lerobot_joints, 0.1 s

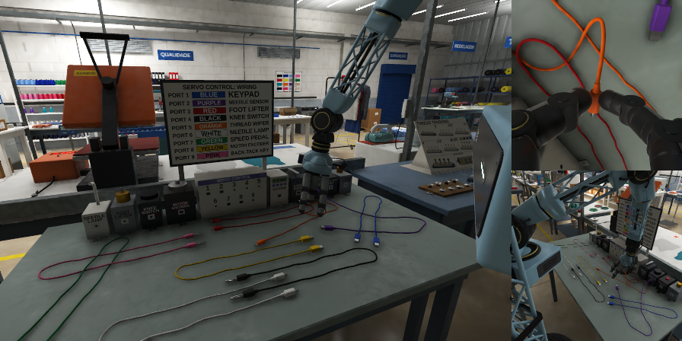R joints 59 58 26 109 -45 18 -125, 576 -342 89, 14 9 -99, -56 83 0, 6, tips 0 -17 175, 30 95 176, 0 12 177, -30 94 176. Torso joints 714. Camera 196 412 451, 61 -73 -30, -77 -64 -1
{"j1.pos": 58.7, "j2.pos": 58.2, "j3.pos": 26.2, "j4.pos": 109.4, "j5.pos": -45.1, "j6.pos": 18.0, "j7.pos": -125.4, "grip.pos": 4, "thumb_x.pos": 0.0, "thumb_y.pos": -17.1, "thumb_z.pos": 174.8, "index_x.pos": 30.3, "index_y.pos": 95.1, "index_z.pos": 175.8, "middle_x.pos": 0.0, "middle_y.pos": 11.9, "middle_z.pos": 177.0, "ring_x.pos": -30.3, "ring_y.pos": 94.4, "ring_z.pos": 176.3, "t1.pos": 713.7}

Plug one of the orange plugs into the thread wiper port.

{"j1.pos": 61.8, "j2.pos": 57.7, "j3.pos": 24.2, "j4.pos": 108.2, "j5.pos": -41.6, "j6.pos": 17.1, "j7.pos": -120.6, "grip.pos": 0, "thumb_x.pos": 0.0, "thumb_y.pos": 9.2, "thumb_z.pos": 161.2, "index_x.pos": 30.3, "index_y.pos": 94.9, "index_z.pos": 176.0, "middle_x.pos": 0.0, "middle_y.pos": -25.1, "middle_z.pos": 154.6, "ring_x.pos": -30.3, "ring_y.pos": 94.5, "ring_z.pos": 176.2, "t1.pos": 713.7}
